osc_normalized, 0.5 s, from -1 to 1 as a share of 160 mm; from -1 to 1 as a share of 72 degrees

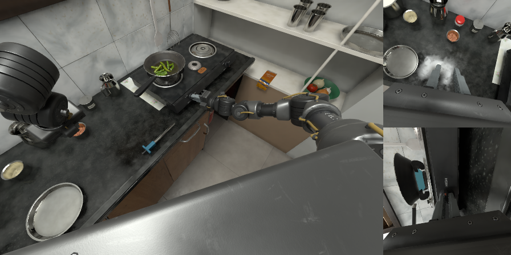R 670 -204 64, 78 52 -33, -18 -32 -93, 9. L 464 277 276, 38 33 -86, 65 -76 0, 31. Base. Head -17 58. Camera 117 -21 681, 51 -15 -85, -29 -96 0

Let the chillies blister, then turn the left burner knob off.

[0.000, 0.000, 0.000, 0.000, 0.000, 0.000, 0.88, 0.000, 0.000, 0.000, 0.000, 0.000, 0.000, 0.44, 0.000, 0.000, 0.000, 0.000, 0.000]
